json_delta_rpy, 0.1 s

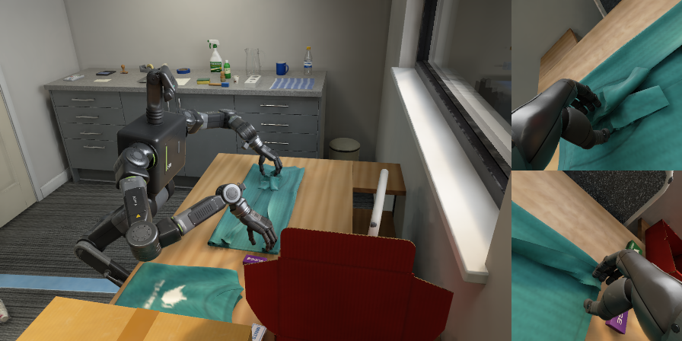R 525 -244 28, 0 0 -100, 100 -1 0, 41, tips 15 19 124, 21 74 125, 4 75 125, -12 75 122, -28 77 109. L 447 260 40, 1 1 -100, -100 0 -1, 41, tips 15 -19 125, 21 -74 125, 4 -75 125, -13 -75 122, -28 -77 109. Base. Camera 806 -1338 879, -23 86 -45, 97 24 -4

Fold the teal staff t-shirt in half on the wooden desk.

{"right": {"position": {"x": -6.1, "y": 0.2, "z": 1.3}, "grip": 0.43}, "left": {"position": {"x": -3.5, "y": -0.2, "z": 0.5}}}
